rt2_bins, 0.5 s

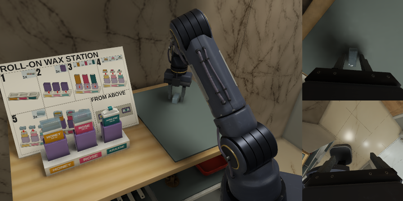R 434 -296 256, 0 0 -100, 0 -100 0, 110. L 444 462 26, 0 0 -100, -2 -100 0, 44. Base. Camera -472 318 595, 81 23 -54, 29 -96 3

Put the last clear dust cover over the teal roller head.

0 128 128 128 128 128 128 0 128 128 127 128 128 128 243 128 128 128
